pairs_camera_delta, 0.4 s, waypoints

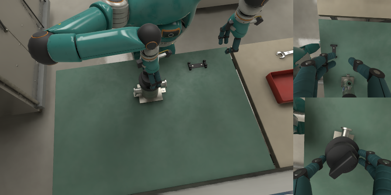R 11 -85 767, 2 39 92, 42 83 -36, 77, tips 0 -47 145, 12 46 147, -12 46 146. L 314 -206 756, 0 39 92, 15 91 -38, 30, tips 0 24 145, 12 -23 146, -12 -23 147. Base. Camera 833, -1 -39 -92

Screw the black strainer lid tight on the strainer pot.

R: position x=+0 y=+0 z=+0 rotation rx=+0.0 ry=+0.0 rz=+0.2 grip=-13 thumb thumb_x=+0 thumb_y=+7 thumb_z=+0 index index_x=+0 index_y=-7 index_z=+0 middle middle_x=+0 middle_y=-7 middle_z=+0 | L: position x=+0 y=+0 z=+0 grip=+1 thumb thumb_x=+0 thumb_y=+0 thumb_z=+0 index index_x=+0 index_y=+0 index_z=+0 middle middle_x=+0 middle_y=+0 middle_z=+0 | base forward=+0 left=+0 turn_left=+0.0
